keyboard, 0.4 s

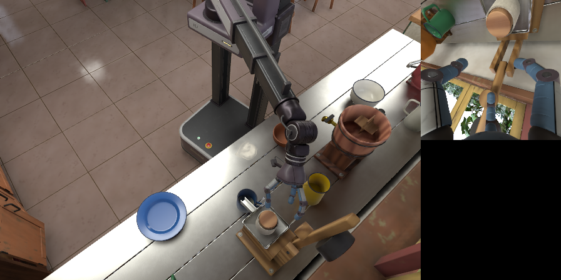R 231 876 305, -11 75 -65, 99 5 -12, 92, tips 0 -54 146, 47 27 147, -47 27 147. Camera 1186, -1 84 54, 100 1 0

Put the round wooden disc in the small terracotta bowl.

> a18 f24 s12 i9 e6 l12
